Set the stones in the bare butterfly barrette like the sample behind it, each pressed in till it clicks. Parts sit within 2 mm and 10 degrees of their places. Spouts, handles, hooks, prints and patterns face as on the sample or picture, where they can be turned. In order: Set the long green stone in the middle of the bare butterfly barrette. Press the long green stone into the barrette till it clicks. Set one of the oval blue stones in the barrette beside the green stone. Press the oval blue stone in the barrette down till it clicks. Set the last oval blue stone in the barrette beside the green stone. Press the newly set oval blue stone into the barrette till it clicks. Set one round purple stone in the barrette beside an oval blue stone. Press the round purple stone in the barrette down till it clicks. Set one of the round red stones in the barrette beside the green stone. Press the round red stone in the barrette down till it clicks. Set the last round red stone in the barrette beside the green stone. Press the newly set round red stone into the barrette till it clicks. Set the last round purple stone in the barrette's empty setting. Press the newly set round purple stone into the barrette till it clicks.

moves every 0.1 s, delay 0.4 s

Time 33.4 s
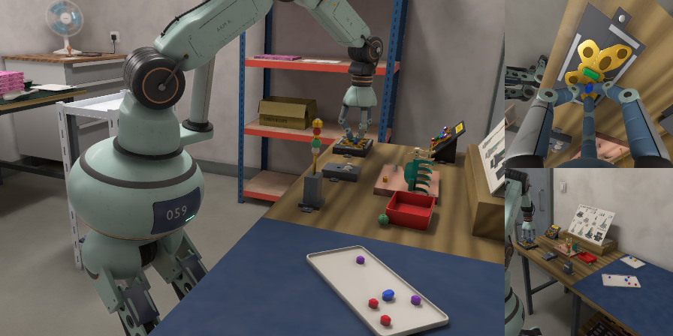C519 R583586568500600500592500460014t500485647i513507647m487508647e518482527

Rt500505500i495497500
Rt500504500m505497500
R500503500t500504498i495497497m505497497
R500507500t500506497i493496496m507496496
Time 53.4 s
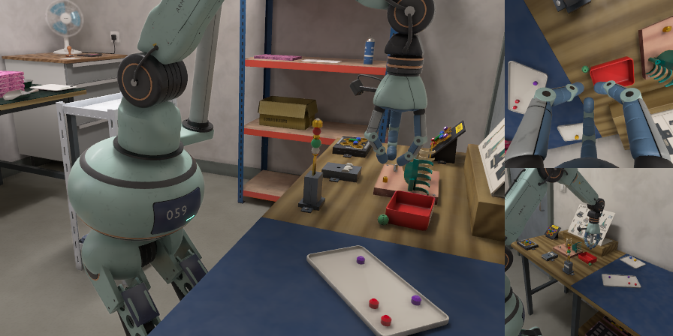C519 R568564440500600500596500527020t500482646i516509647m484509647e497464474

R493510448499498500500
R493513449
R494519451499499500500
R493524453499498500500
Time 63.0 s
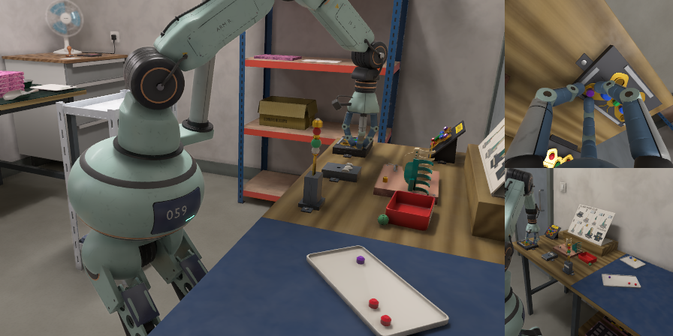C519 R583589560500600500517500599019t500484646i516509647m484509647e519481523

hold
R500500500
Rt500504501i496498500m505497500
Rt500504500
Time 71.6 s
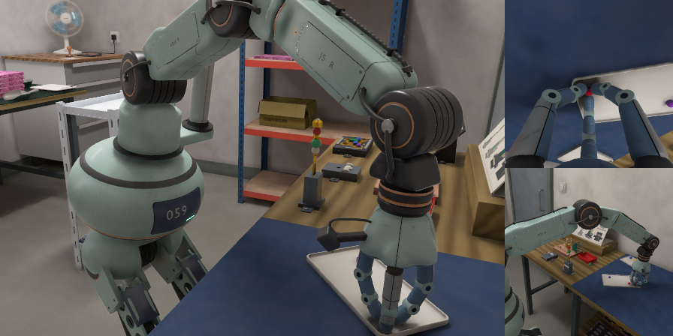C519 R547594367500600500534500594010t500488647i511506647m488507647e500501433

R502471512
R503467521
R505466532
R506469541
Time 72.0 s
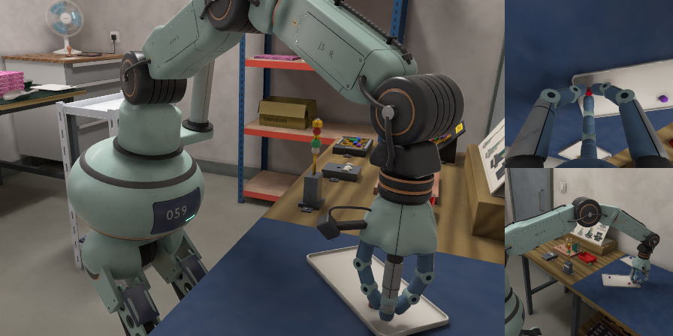C519 R547589368500600500534500594010t500487647i511506647m488507647e499498434

R507474548
R507480551
R508484553
R508488553
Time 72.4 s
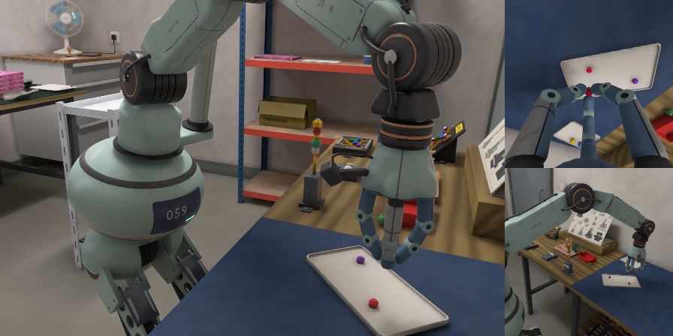C519 R548575379500600499534501594010t500487647i511506647m488507647e498486442

R508491554
R507493554
R507495554
R508497554
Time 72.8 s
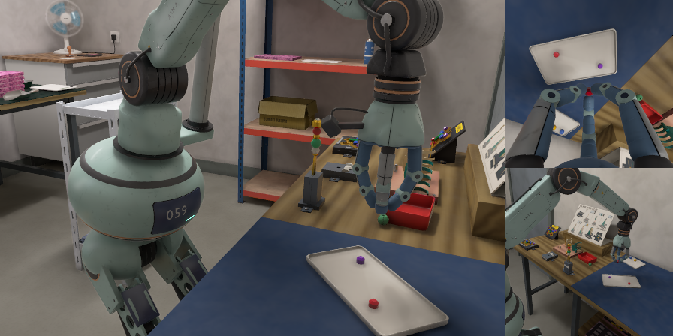C519 R552567401500600499534501594010t500487647i511506647m488507647e495472455

R508498554
R508499554
R508499554
R508500554
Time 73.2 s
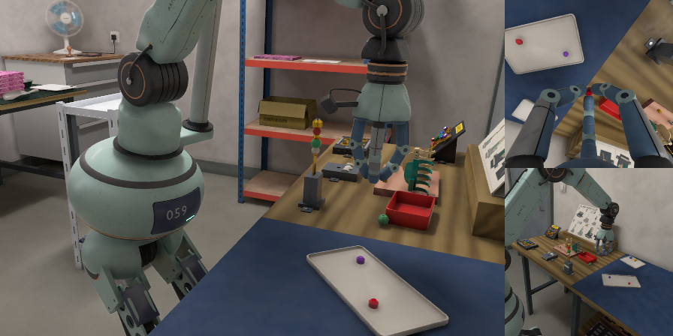C519 R555564424500600499534501594010t500487647i511506647m488507647e492463468

R507500555
R507500555
R508500553
R508500554
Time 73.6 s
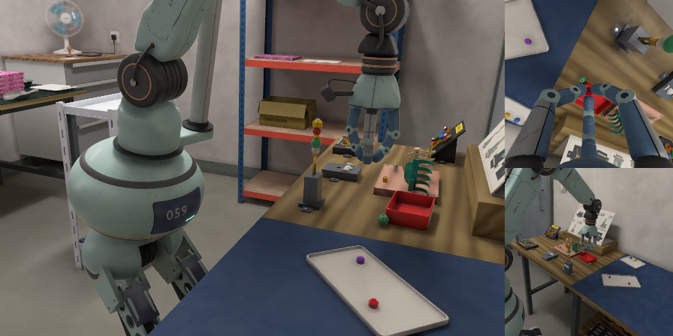C519 R558564447500600499534501594010t500487647i511506647m488507647e489458477

R508500555
R507500554
R507500554
R508500554
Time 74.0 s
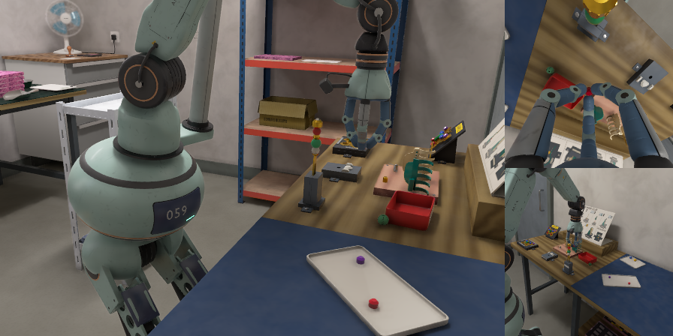C519 R562564471500600499534501594010t500487647i511506647m488507647e489456484

R508500554
R508500554
R508500554
R508501554
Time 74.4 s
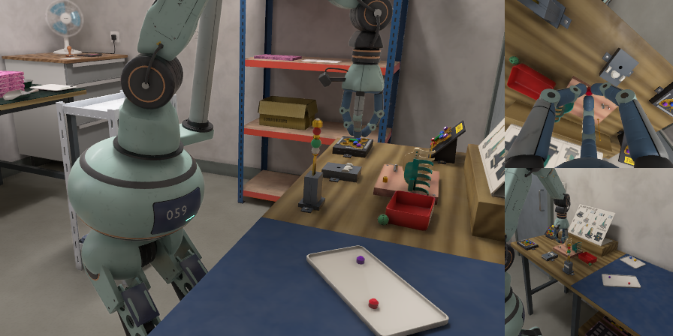C519 R565564495500600499534500594010t500487647i511506647m488507647e490455491

R508501554
R508502554
R508505554
R508508553
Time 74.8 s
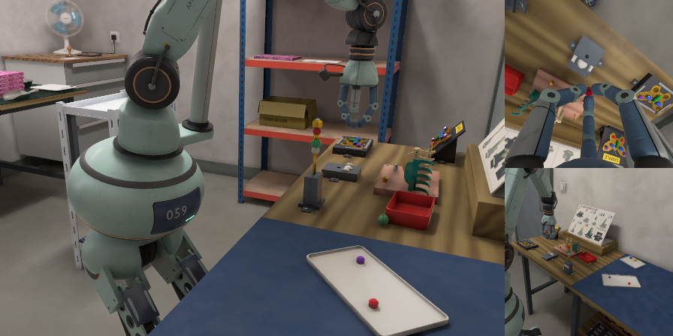C519 R568564519500600500535500594010t500487647i511506647m488507647e495457498

R508512552
R507517550
R506523543
R505527535500500500500t500502499i498498499m502499499
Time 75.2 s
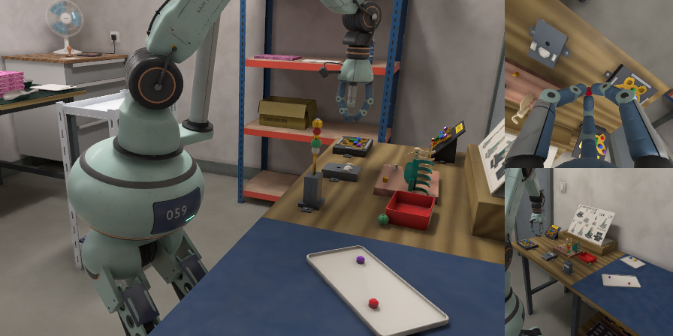C519 R572565542500600500534500594010t500487647i511506647m488507647e501461508

R504526525
R502524517
R501518509
R501512505
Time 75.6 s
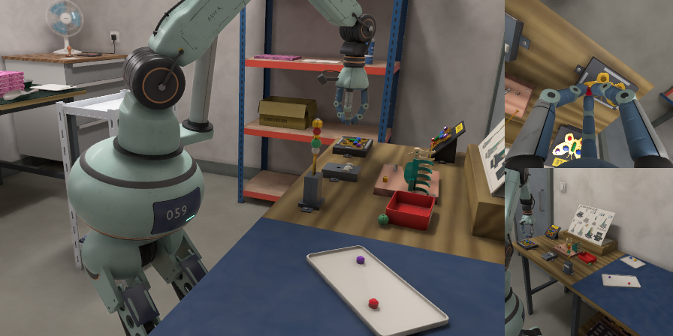C519 R574574562500600500534500594010t500487647i511506647m488507647e509469520

R501506502
hold
hold
hold
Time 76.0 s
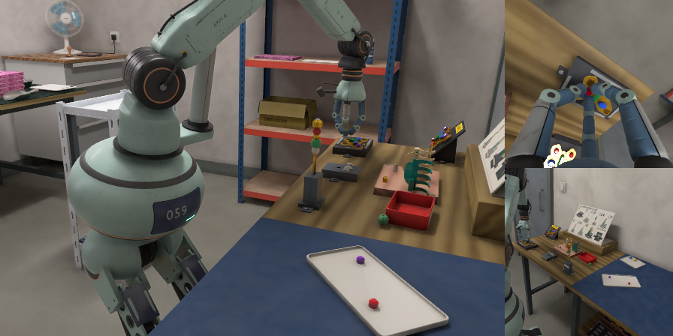C519 R575583569500600500534500594010t500487647i511506647m488507647e513476527

R499506500500499500500
R499513501
R499513501
R500509500
hold
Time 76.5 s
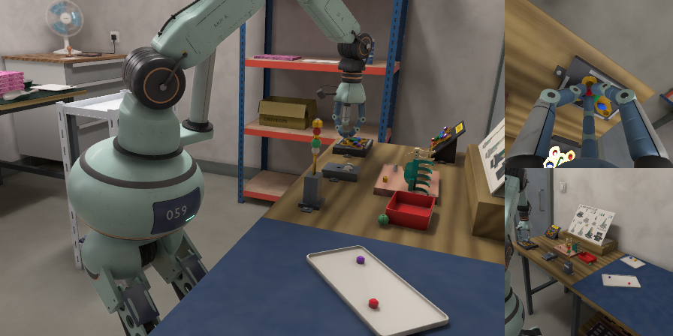C519 R576584570500600500534500594010t500487647i511506647m488507647e514477527

hold
hold
hold
Ri499500500m501500500
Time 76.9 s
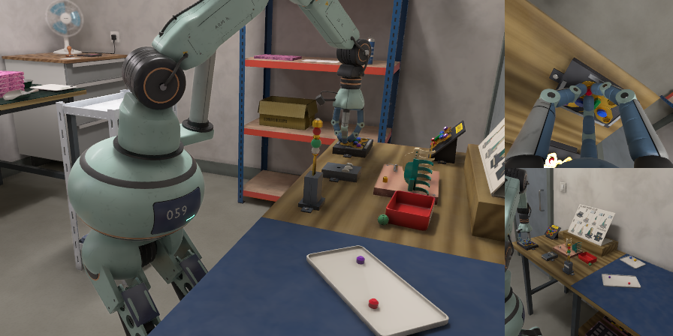C519 R575588570500600500534500594010t500488646i511506647m488507647e515479528

Rt500499500i501500500m500500501
Rt500498500i502501500m498501500
Rt500496500i503502500m497502500
Rt500497500m498501499
hold
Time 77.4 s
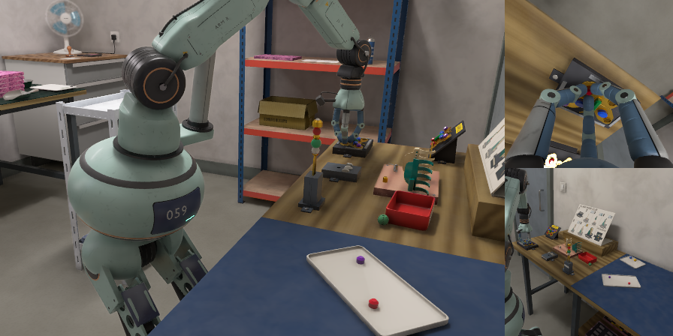C519 R575588570500600500534500594009t500488646i511505647m488506647e515479528

R500497500i501501500
R500492501
R500492501i500501500
Rm501500500
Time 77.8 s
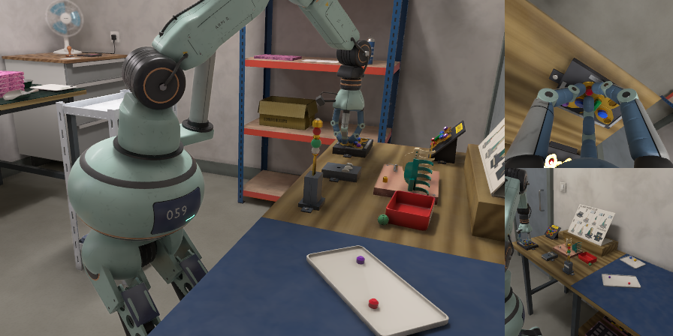C519 R575589570500600500534500594015t500485646i514507647m486508647e515479528

R500499500
hold
hold
Rt500504500i495497500m504498500
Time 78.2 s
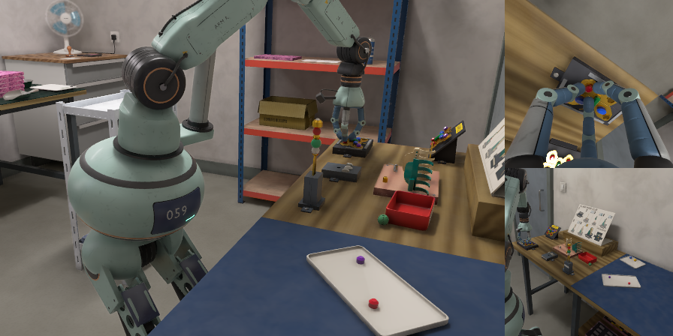C519 R575586570500600500534500594016t500485646i514507647m486508647e515478528

hold
Rt500504500m504498500
Rt500504500i494497499m504497500
Rt500504500m504497500
Rt500504500i495497500m504497500
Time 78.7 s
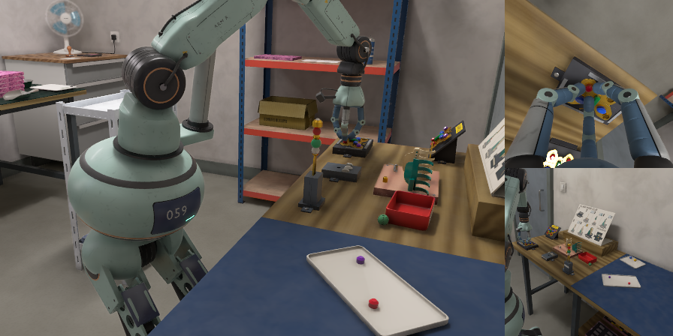C519 R575586570500600500534500594012t500486646i513507647m488507647e514478528

Rt500504500i496498500m505497500
Rt500505500
R500502500t500504498i494497496m506497496
R500505500t500505498i493496496m507496496
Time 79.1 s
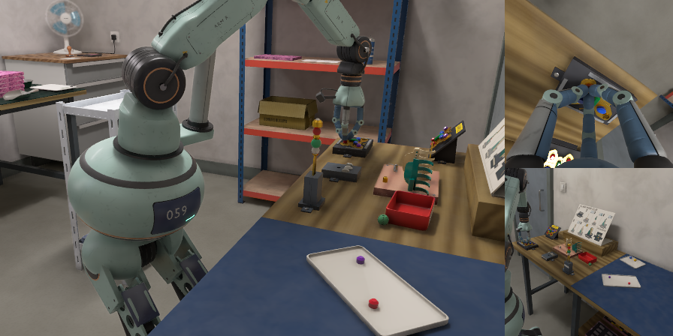C519 R575586570500600500534500594002t500491646i507504647m492504647e514478528

R500508500t500505497m508496496
R500511500500500501500t500508497i490494495m510494495
R500514500t500508496i489494494m511494494
R499518499
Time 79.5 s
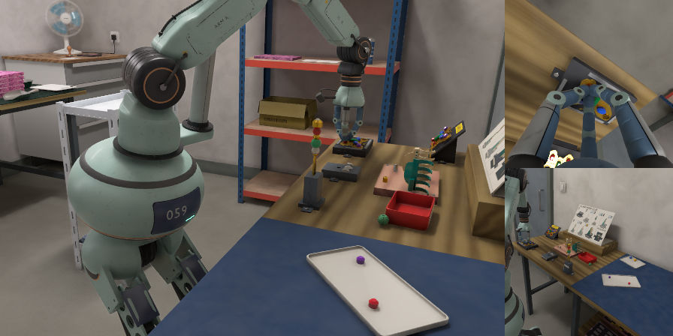C519 R575587570500600500534500594000t500492647i506504648m493504648e515478528

R499520499i490494495m510494495
hold
hold
R499507500t500503499i495497498m505497498
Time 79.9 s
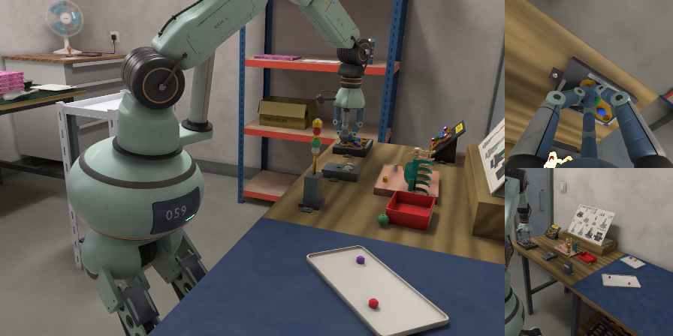C519 R576588570500600500534499594000t500494646i506504648m494504647e515479528

R499496500t500500501i499500500m501500500
R500491500t500498500i502501500m498501500
R500488498t500494499i507503499m494503499
R499483496t500491499i509504499m492504499
R499478493t500492500i507503499m493503499
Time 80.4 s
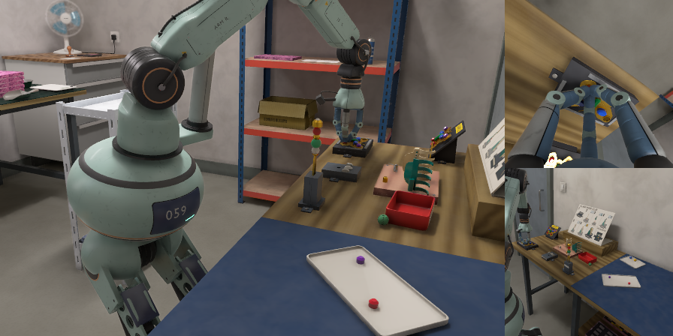C519 R575588570500600500534499594000t500494646i506504648m493505648e515479528

R498473484
R496470474
R494472462
R493477454
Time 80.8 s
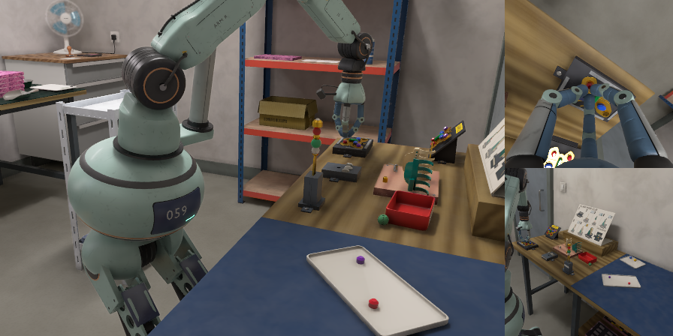C519 R575583569500600500534500594008t500488646i511506647m490507647e513476527

R492483449
R491487447
R491491446500500500500
R491494445
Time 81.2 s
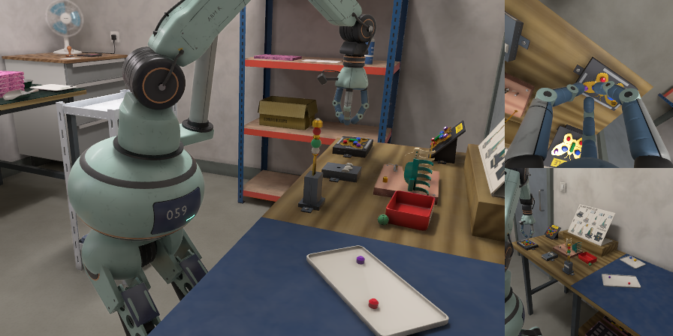C519 R574571558500600500534500594017t500484646i515508647m485509647e508468519

R492497445
R492498446
R491499445
R491500446
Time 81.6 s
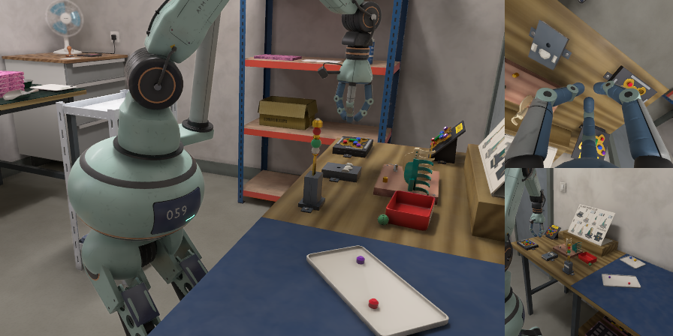C519 R570565536500600501534499594018t500484646i515508647m485509647e500460506

R492500445
R492500445
R491500446
R491500446
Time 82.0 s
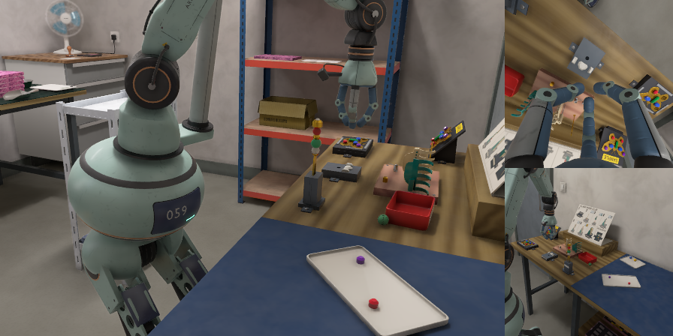C519 R566564512500600501534499594018t500484646i515508647m485509647e493456496

R492500445
R492500446
R492500446
R492500446
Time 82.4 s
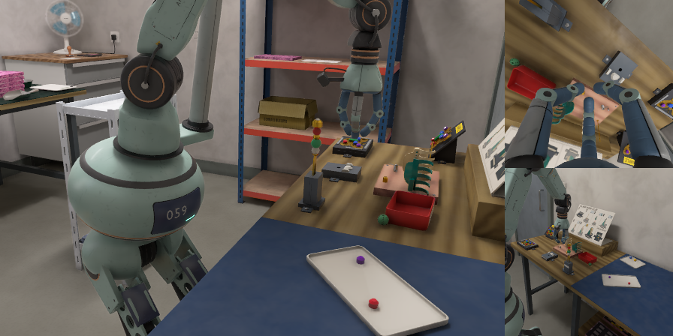C519 R563564488500600501533499594018t500484646i515508647m485509647e489455489

R492500445
R492500445
R492501445500500500500
R491501445
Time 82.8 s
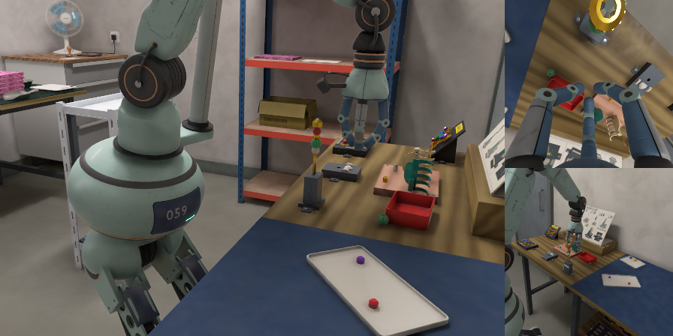C519 R559564464500600501534499594018t500484646i515508647m485509647e488455483

R492501446
R492502445
R492504445
R492507447
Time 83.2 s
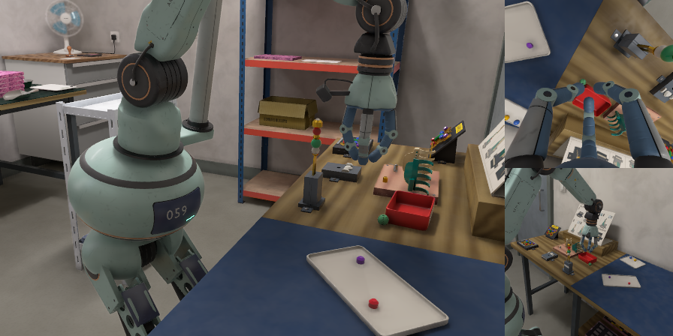C519 R555564440500600501533499594018t500484646i515508647m485509647e489458475

R492510446
R491513447
R492519448
R493524452
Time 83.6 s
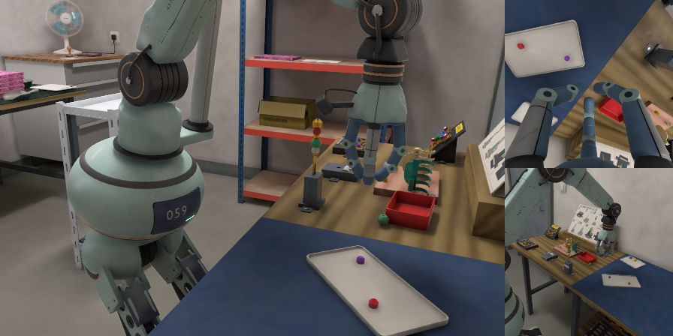C519 R551564417499600501533499594018t500484646i515508647m485509647e491464465

R494528459
R495531467
R496530477
R498525485
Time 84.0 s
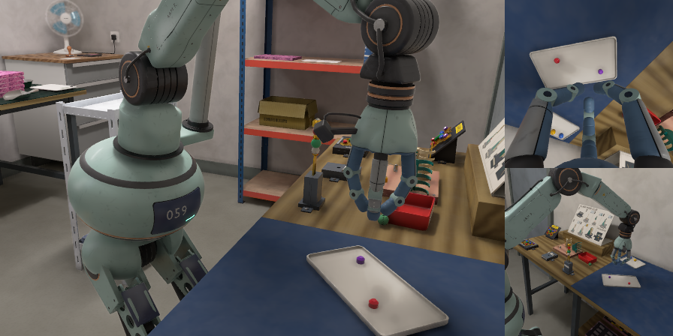C519 R548570393499600501533499594018t500484646i515508647m485509647e495474452

R499519491
R500512495
R500506498
hold
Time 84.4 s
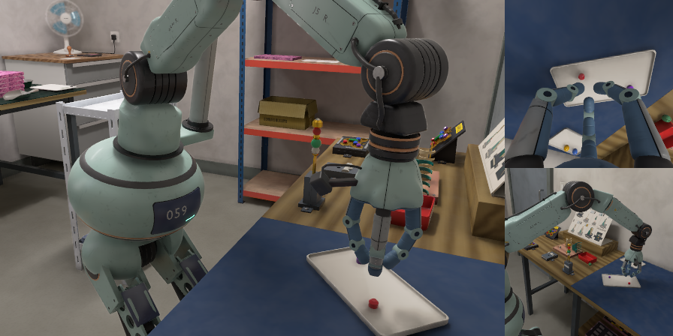C519 R545583379499600501533499594018t500484646i515508647m485509647e497486442

hold
hold
R500507501499500499500
R500513501
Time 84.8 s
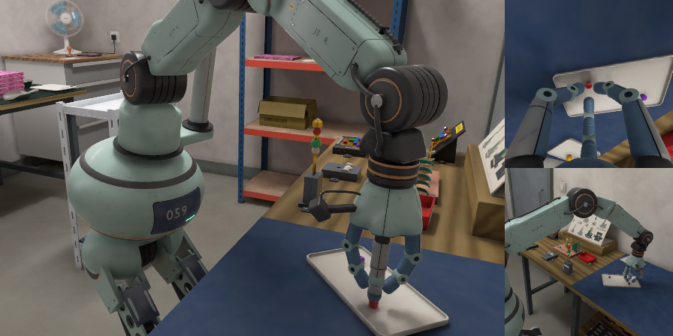C519 R545589376499600501533500594018t500484646i515508647m485509647e498490439

R500513500
R500510500
R500505500
hold
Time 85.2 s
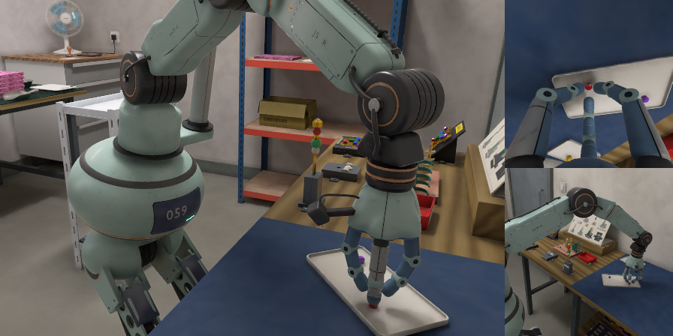C519 R545591376500600500533500594018t500484646i515508647m485509647e498490439

hold
Rt500505500i496498500m504498500
hold
Rt500505500i495497500m504497500
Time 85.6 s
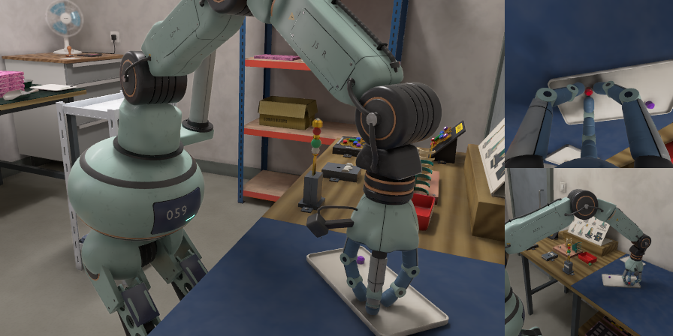C519 R545594376500600500533500594018t500484646i515508647m485509647e499492438

Rt500505500i495497500m505497500
Rt500501500i499499500m501499500
Rt500501499i497498498m502499498
R500501500m502499498
R500497500
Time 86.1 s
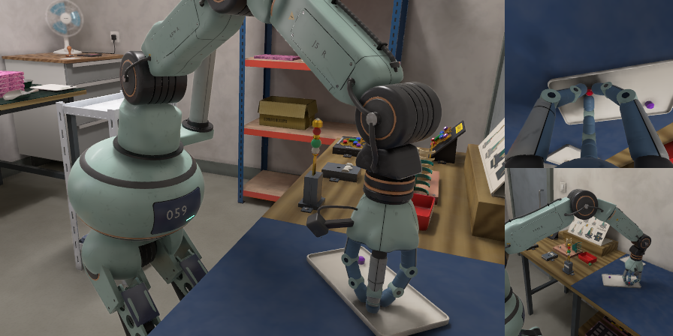C519 R545594376500600500533500594011t500488647i512507647m488507647e499492438

R500491501i498499499
R501483503
R501477506
R502470512
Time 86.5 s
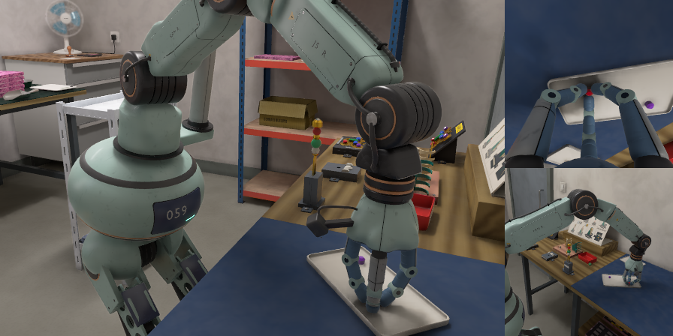C519 R545594376500600500533500594010t500488647i511506647m488507647e499492438

R504466521
R506466533
R507469543
R508475548
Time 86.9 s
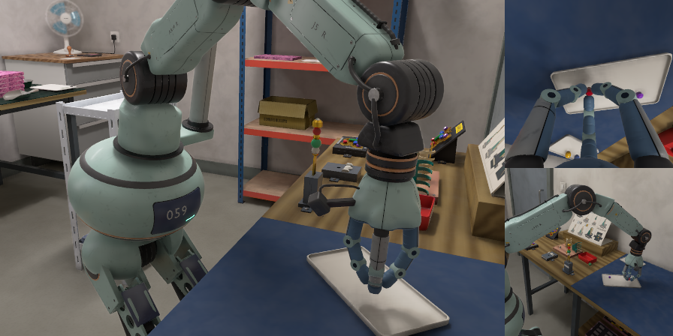C519 R545586378500600500533500594010t500488647i511506647m488507647e498488441

R509480552
R509486553
R509489554
R509491554
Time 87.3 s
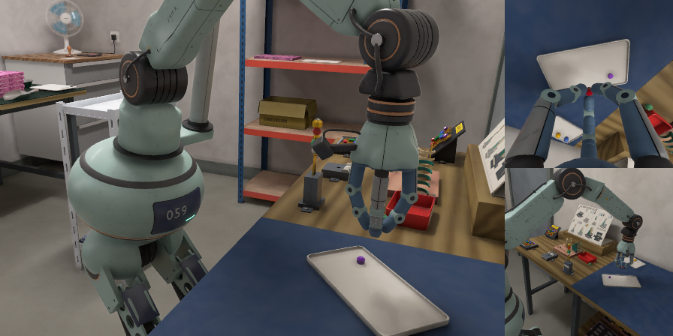C519 R548572393500600499534501594010t500488647i511506647m488507647e495475451

R509493554
R510496556
R510497555
R510498555
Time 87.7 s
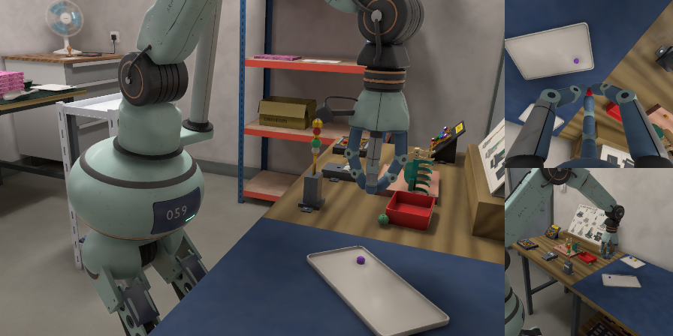C519 R552566416500600499534501594010t500488647i511506647m488507647e492464464

R509499555
R509500555
R509500555
R509500555
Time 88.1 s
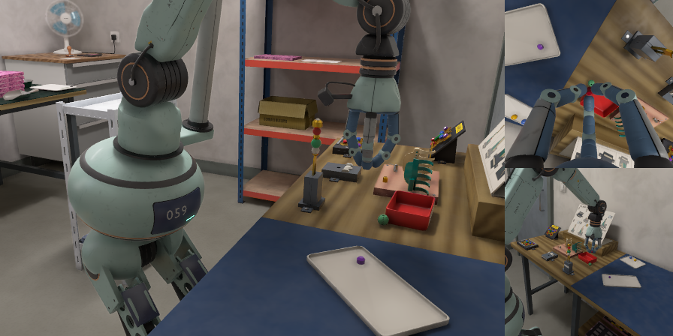C519 R556564440500600499534501594010t500488647i511506647m488507647e489459475

R509500555
R510500555
R510500555
R509500555500500501500
